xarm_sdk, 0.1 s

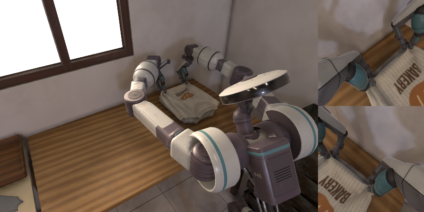R 972 -152 95, -49 -2 -87, 81 37 -46, 0, tips 19 46 153, 31 63 155, 6 63 155. L 928 43 94, -48 -17 -86, -88 7 47, 0, tips 24 -43 154, 29 -64 155, 7 -63 154. Base. Camera -379 565 962, 76 -28 -58, -37 -93 -3
right.set_servo_cartesian([972.2, -151.6, 95.3, -151.9, -9.4, 109.4])
right.set_gripper_position(0)
right.move_thumb(19.3, 46.2, 153.5)
right.move_index(30.6, 63.2, 155.1)
right.move_middle(5.7, 63.4, 154.5)
left.set_servo_cartesian([928.1, 42.9, 94.1, 151.3, -10.3, -88.7])
left.set_gripper_position(1)
left.move_thumb(24.0, -43.2, 154.0)
left.move_index(28.9, -64.5, 155.1)
left.move_middle(6.6, -63.2, 154.0)
base.move(0.0, 0.0, 0.0)

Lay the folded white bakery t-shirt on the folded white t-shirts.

right.set_servo_cartesian([977.1, -152.1, 92.4, -151.5, -9.2, 109.3])
right.move_thumb(25.3, 81.1, 138.0)
right.move_index(28.0, 39.7, 144.4)
right.move_middle(6.8, 52.4, 148.7)
left.set_servo_cartesian([933.1, 42.5, 91.1, 151.2, -10.3, -88.7])
left.set_gripper_position(0)
left.move_thumb(25.2, -78.9, 138.5)
left.move_index(28.5, -41.0, 144.1)
left.move_middle(6.9, -52.8, 148.5)
base.move(-0.1, 0.0, 0.0)
